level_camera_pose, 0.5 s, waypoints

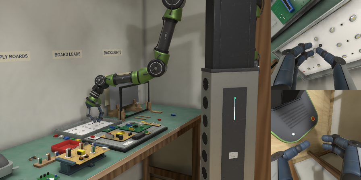R 567 665 1638, -67 74 2, -71 -65 28, 28, tips 0 -23 129, 12 22 131, -12 22 131. L -249 424 1633, 8 99 6, -94 10 -33, 6, tips 0 8 145, 12 -18 147, -12 -11 146. Base. Camera 1267, 0 15 99, 100 2 0
R642666660433574502429435528028t500500500i500500500m500500500 L438606658508599506406510467006t500500500i500500500m500500500 B500500500

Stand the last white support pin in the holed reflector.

L434610657508600506407509466000t500496498m500506497
